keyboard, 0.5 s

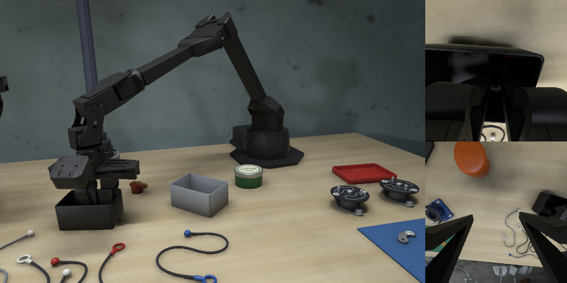R -421 124 487, -3 100 -2, 94 3 35, 66. L -219 283 508, -3 100 -1, 100 3 0, 9. Camera 299, -1 28 96, 100 3 0

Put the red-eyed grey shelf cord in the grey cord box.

L> d2 r34 w3 i2 q2 l2 x5
